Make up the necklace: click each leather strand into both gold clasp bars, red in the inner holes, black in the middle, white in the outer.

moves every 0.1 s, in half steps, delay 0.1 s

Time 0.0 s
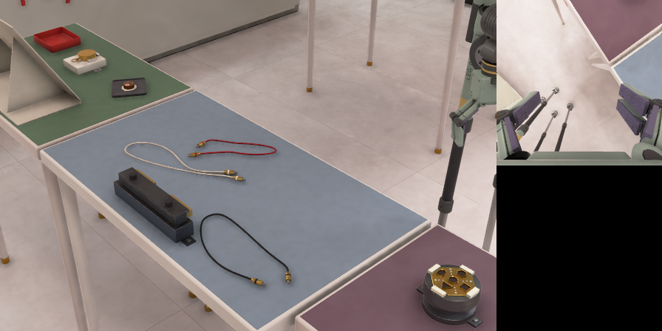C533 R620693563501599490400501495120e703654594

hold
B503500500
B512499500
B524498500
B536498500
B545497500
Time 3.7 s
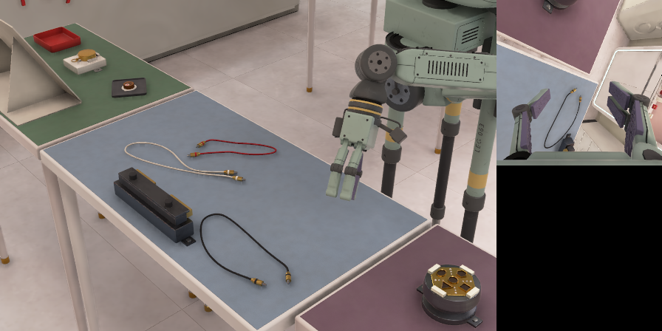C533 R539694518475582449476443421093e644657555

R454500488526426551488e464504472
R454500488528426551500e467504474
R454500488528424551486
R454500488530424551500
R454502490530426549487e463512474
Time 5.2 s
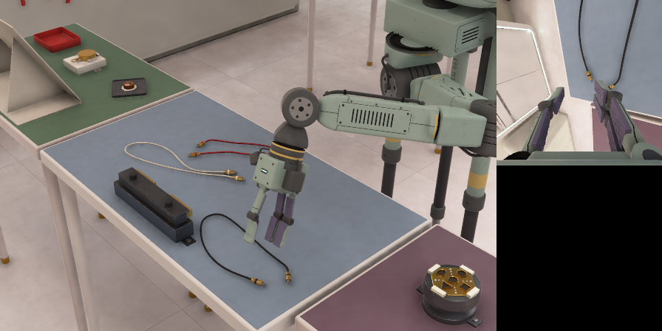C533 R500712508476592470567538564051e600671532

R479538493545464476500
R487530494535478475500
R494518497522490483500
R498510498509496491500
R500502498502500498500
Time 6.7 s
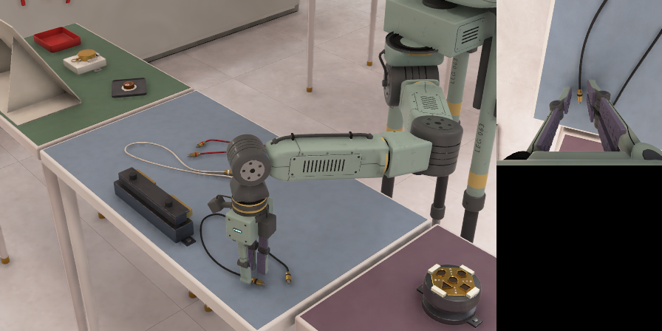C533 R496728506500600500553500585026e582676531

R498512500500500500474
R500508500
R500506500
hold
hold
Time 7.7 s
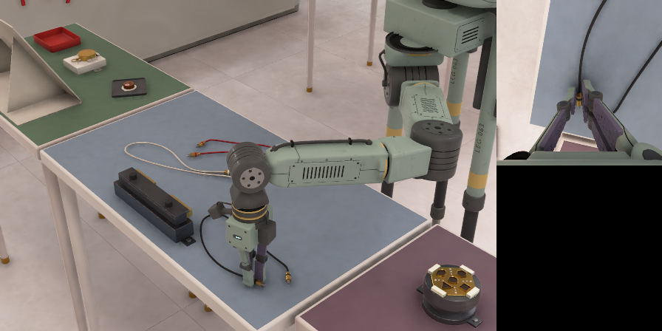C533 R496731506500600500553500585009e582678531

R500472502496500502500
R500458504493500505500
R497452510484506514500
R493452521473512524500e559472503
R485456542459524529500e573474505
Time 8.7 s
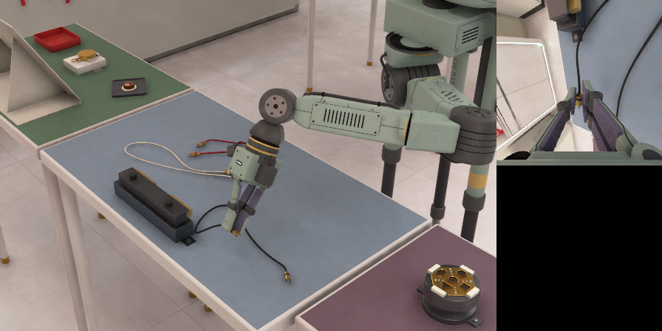C533 R484715532457583463576555535009e598671532

R440500614478566489500e441486499
R440502616480566486500e432482502
R440502616478564487500e422478508
R438500617478566485500e415478513
R439500612483566480500e406480520
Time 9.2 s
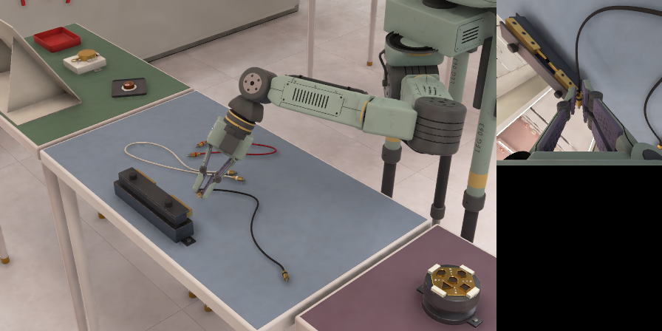C533 R470715561449582474586547479009e583667533

R439498610488564471500e391480530
R440498600495560460500e376484542
R446498585502552449500e368490555
R455504562507542445500
R461508541507530447500
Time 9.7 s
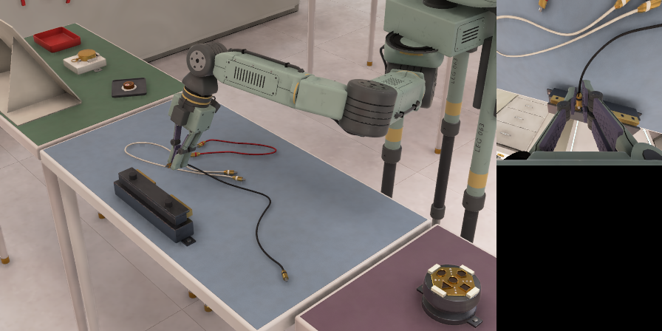C533 R454715587472596493572516433009e552662543

R470514516507518459500
R478518499505508473500
R482520488502502488500
R484520488
R489514491
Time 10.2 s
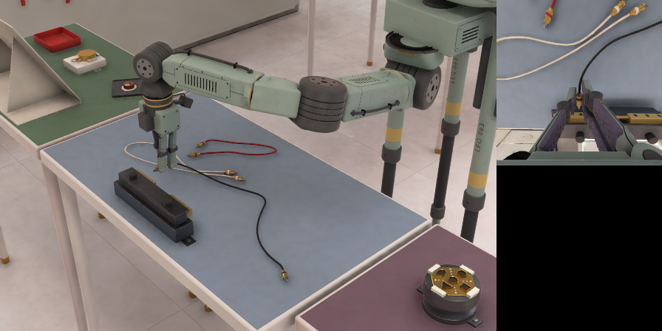C533 R447720589500600500566500425009e531666556

R493508495
hold
hold
hold
R499500492500502500500
R498500486
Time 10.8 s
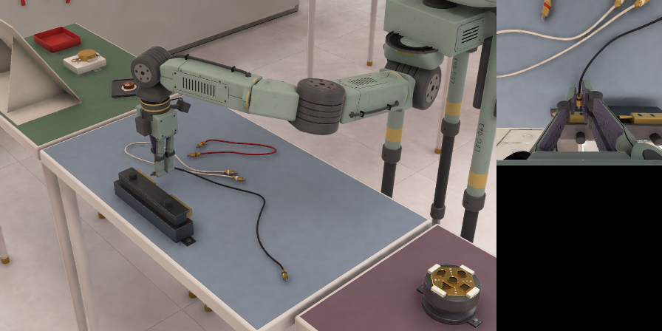C533 R446721588500600500565500424009e530668556

R494500487500502500500
R491500489
R491500493
R491500493
R491500493e495494507
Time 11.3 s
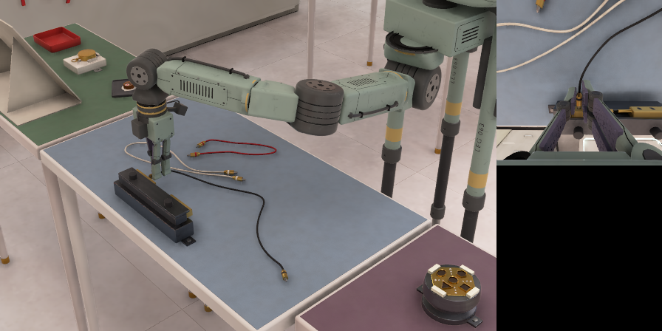C533 R444721585500600500565500424009e529668556

R491500493
R491500491
R489500491
hold
hold
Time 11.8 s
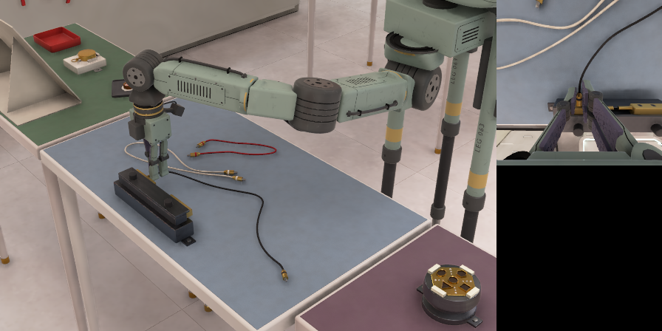C533 R443721584501600501565500424009e529668557

hold
R493500495
R491500493
R489500491
R489500491498500502500
R489500489
hold
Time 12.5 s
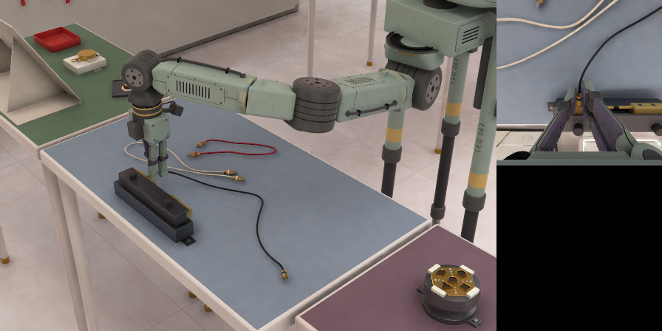C533 R443721584502600501565500424009e528668558

R491500493
R496500497
R498500498
R500500500
R500500500
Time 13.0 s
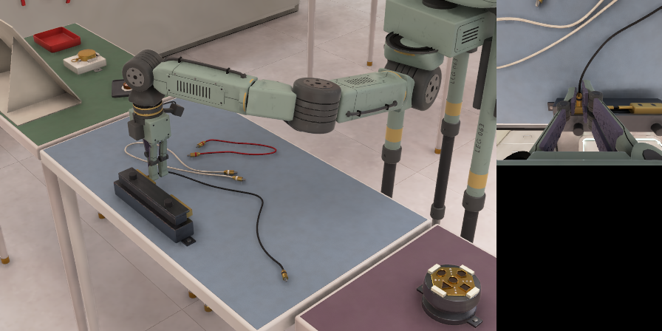C533 R443721584500600500565500424009e529668557

hold
hold
R498500498500500500510
R498500498500500500506
hold
R500500500
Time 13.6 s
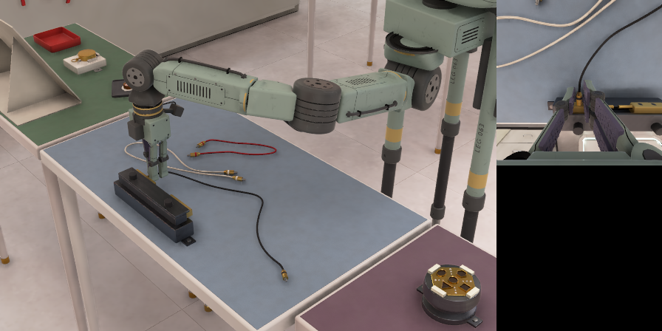C533 R443721584500600500565500424017e529668557

hold
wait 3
R500496500
R500490500
R502480504
R507474505500500502500
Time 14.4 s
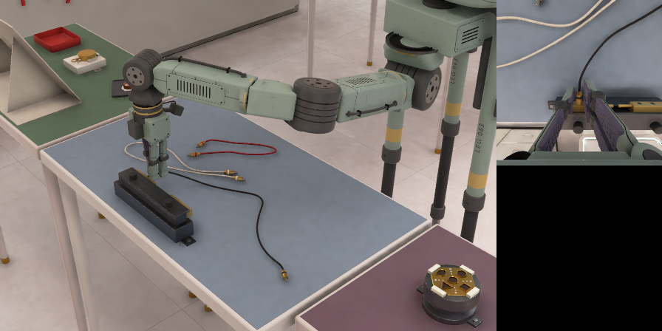C533 R443720584500600500565500424016e529667557

R513472504497500510500
R518474502495498521500e546474468
R529482488490492535500e576474448
R541492475488486548504e608482432
R559498452489480554500e636490427
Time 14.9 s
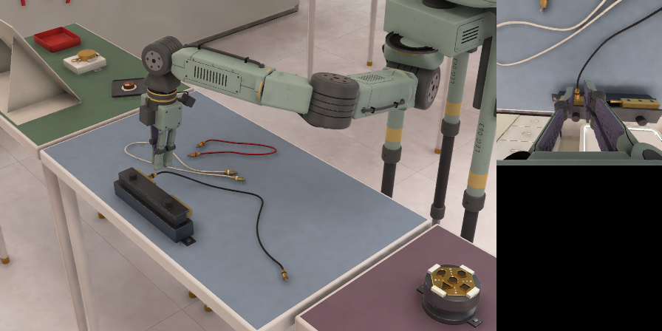C533 R447714584484599495566507425016e539662551

R569500437490476552509e645496438
R581502421493470541500e645504450
R588502413495466527510e633506465
R589502406500464514500e617504481
R590504400505462505511e610504490
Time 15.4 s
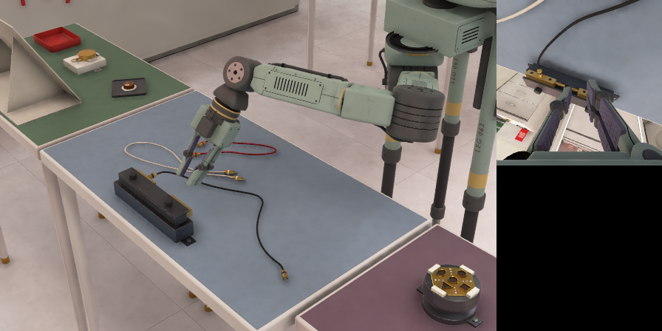C533 R466713566449583477575530441028e576662535

R588502400506462503500e600506498
R588500400506462501510e593504505
R590500400506462499500e588506509
R587502403509464495507e574502513
R583506403518464486500
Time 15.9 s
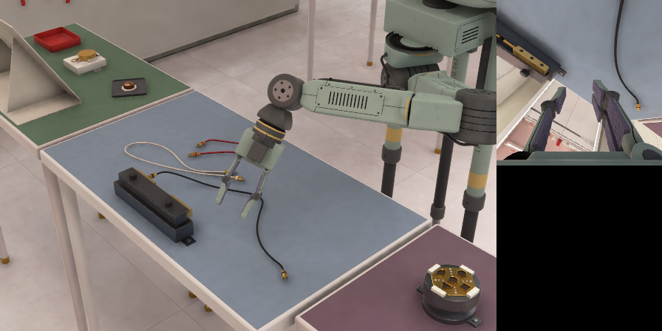C533 R491714539456582464589536473046e605663535

R575508408527466476500
R561514422538470469500
R548518436546476464500e459498491
R531520458544486466500
R515518476535492473500
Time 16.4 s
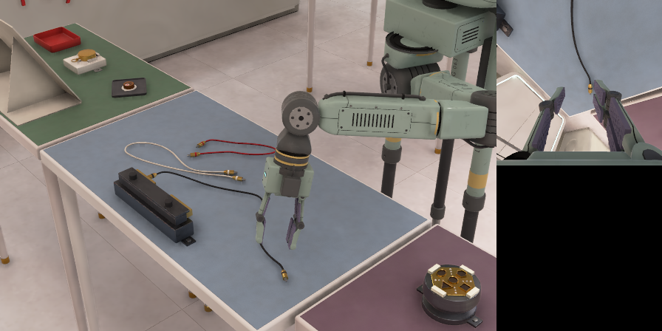C533 R510717515485597482598517509049e608664535

R507514489522496481500
R501508496509498491500
hold
hold
R498500500500500500500
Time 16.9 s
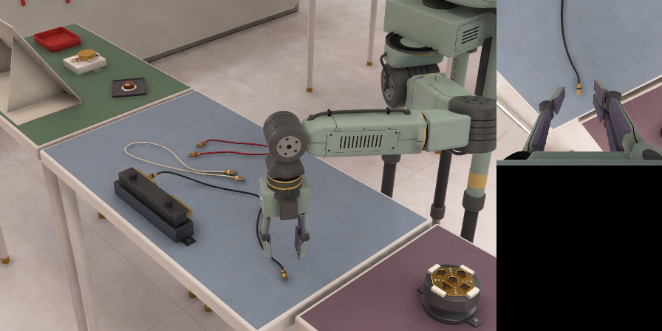C533 R512720512500600500599500514049e600666533

hold
hold
R500510500500500500479
R500522500500500500477
R500530502
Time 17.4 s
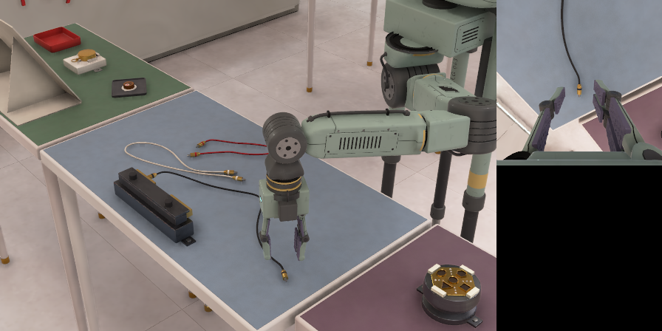C533 R512721512500600500599500514047e599667533

R498530502
R500530500e500508498
R500530500
R500522500
R500516500500500500474
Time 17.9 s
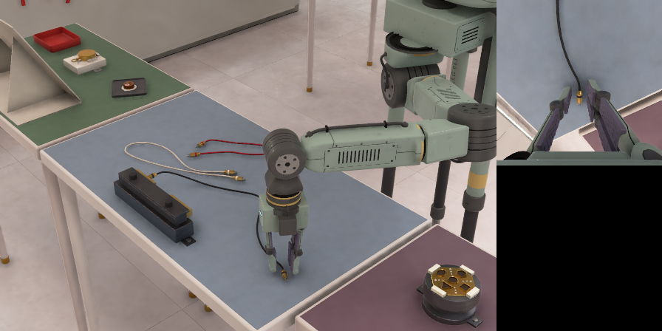C533 R512729512500600500599500514026e600671532

R500510500
R500506500
hold
hold
hold
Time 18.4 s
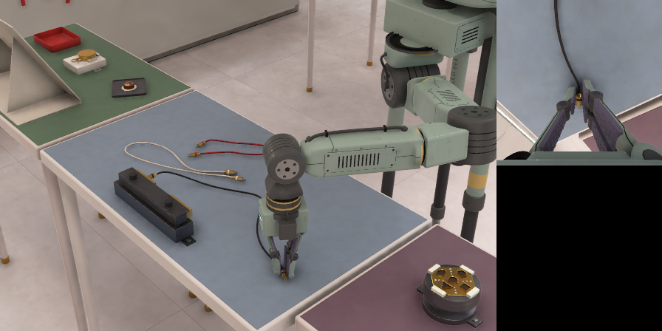C533 R512731512500600500599500514010e600672532

R500496500
R500488500
R500472502496502502500
R499458504491502505500
R492452515480506515500
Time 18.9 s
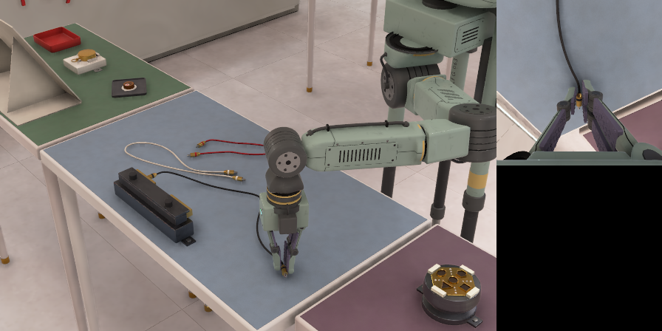C533 R512727512499600498599502513009e600670533

R482452532468514522500e544468515
R467454557461528527500e542466517
R451464579461540525500e528474513
R437480596468548518500e494488503
R428492602477552509500e463494495
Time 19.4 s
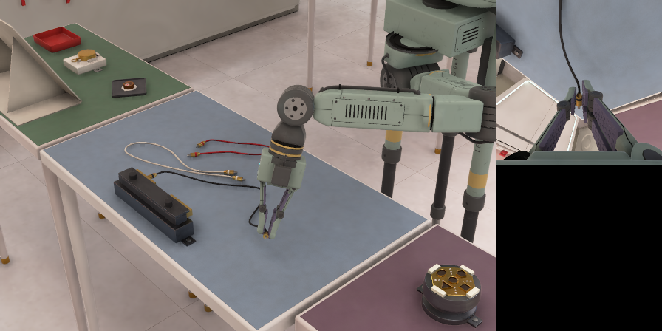C533 R503715527474592471596522485009e609662536

R424498604486554500500e436498490
R424500606493556491500e416494492
R426500600503554479500e397490497
R427500594510550469500e374490506
R431504577517544460500
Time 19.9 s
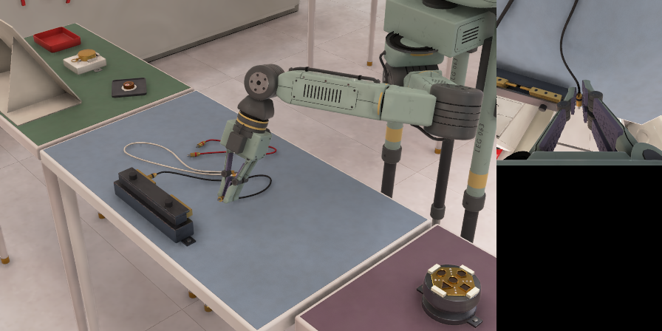C533 R483715555469593481578513439009e590660535

R444510551521532455500
R459516525520520463500
R468520506513510472500
R481520492506504487500
R487518490501500496500
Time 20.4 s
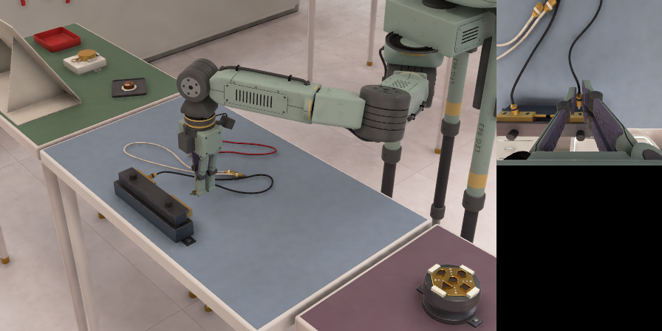C533 R470719564499600500564500424009e559663540

R491512491
R493508495
hold
hold
hold
R495500495
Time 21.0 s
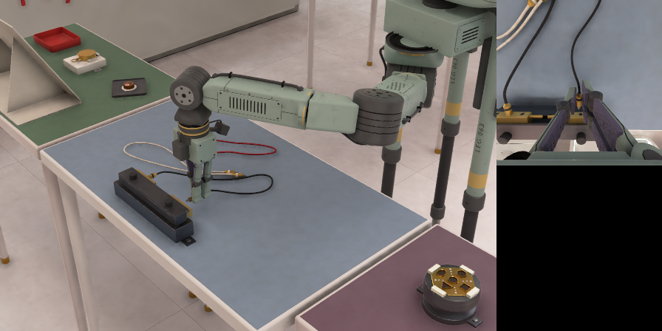C533 R468721563500600500565500424009e556665540

R493500489
R490500487e491494505
R488500487500502500500
R486500488
R484500488500500500500
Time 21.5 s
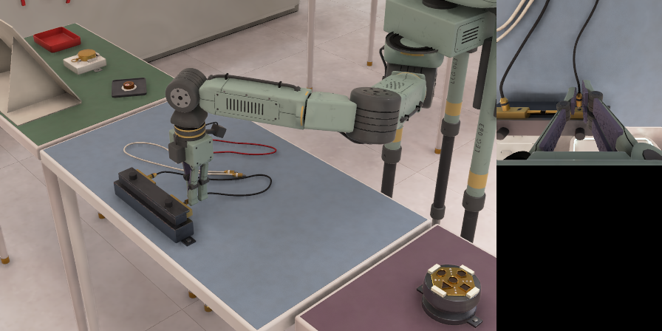C533 R466721560500600500564500423009e554665541

R482500488
R482500488
hold
R487502492
R489502493
